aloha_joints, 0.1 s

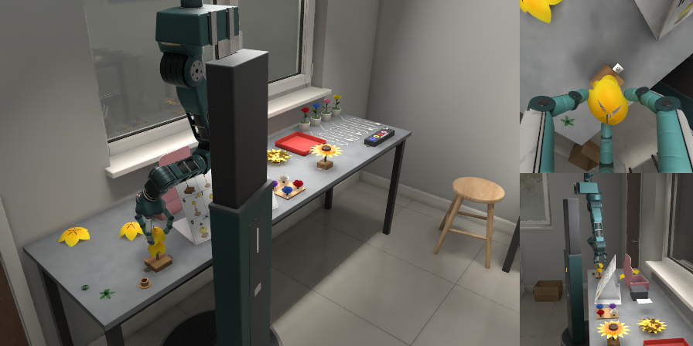R joints -88 -29 127 -40 -96 -95, 155 127 130, 0 0 -100, -100 4 0, 62, tips 0 -38 152, 34 20 152, -34 20 152. Torso joints 790. Base. Camera -724 1050 996, 41 -79 -46, -89 -46 0
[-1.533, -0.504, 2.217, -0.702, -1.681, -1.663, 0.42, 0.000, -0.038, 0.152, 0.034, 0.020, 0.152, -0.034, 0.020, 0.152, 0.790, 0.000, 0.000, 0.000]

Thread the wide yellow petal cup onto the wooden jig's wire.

[-1.535, -0.507, 2.151, -0.699, -1.631, -1.617, 0.32, 0.000, -0.033, 0.151, 0.032, 0.015, 0.151, -0.031, 0.014, 0.151, 0.790, 0.000, 0.000, 0.000]
